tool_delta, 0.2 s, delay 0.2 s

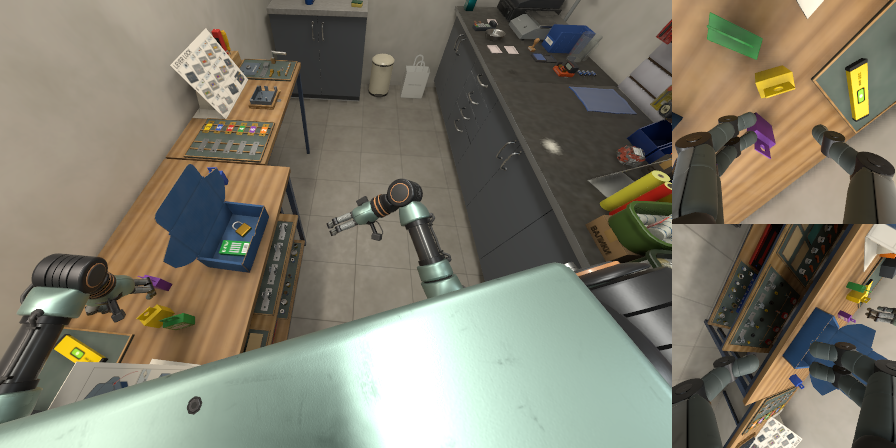R 6 604 346, -72 70 -3, -59 -62 -52, 50, tips 0 -34 131, 12 33 132, -12 33 132. L -559 630 136, -30 95 0, -77 -24 -59, 61, tips 0 40 145, 12 -38 146, -12 -38 147. Base. Camera 770, 0 86 51, 100 0 0

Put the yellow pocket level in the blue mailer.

R500500500500500500501i500500500m500500500 L455587530509498487501t500500500i500500500m500500500 B500500500
